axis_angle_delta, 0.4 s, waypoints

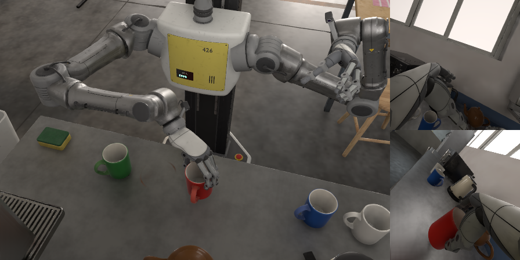R 545 130 116, 27 15 -95, 39 89 25, 75, tips 11 7 134, 25 100 137, 7 96 136, -11 97 131. L 350 391 354, 73 -58 -37, -68 -64 -35, 104, tips 9 10 133, 25 -112 135, 7 -113 135, -11 -113 131. Camera 1032 257 893, -63 -18 -76, -28 96 0

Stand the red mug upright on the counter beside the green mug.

right position: -1.8 -14.8 -0.2; rotation: -0.05 -0.02 -1.00 27.4; gripper: 6.0; thumb: 0.0 3.4 -0.5; index: -0.1 -0.9 0.1; middle: -0.1 -1.6 -0.2; ring: 0.0 0.0 0.0
left position: 0.0 0.0 0.0; rotation: 0.69 -0.73 0.01 0.1
